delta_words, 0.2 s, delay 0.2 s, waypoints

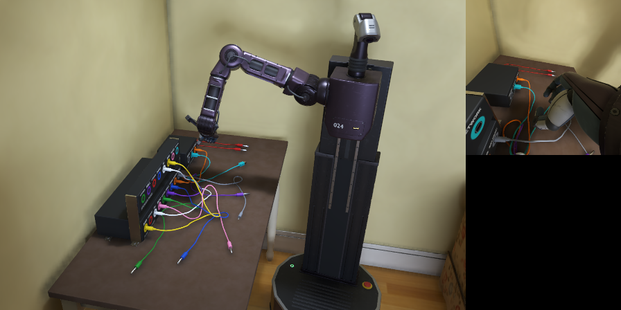R -120 856 1659, -40 88 25, 53 0 85, 14, tips 14 21 90, 14 58 91, 5 36 63, -8 33 55, -18 33 50. Base. Camera 1054, 1 48 88, 100 -1 0

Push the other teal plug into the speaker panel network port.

R right 0 open 1t500500500i500501500m500500500l501500500 B500500500
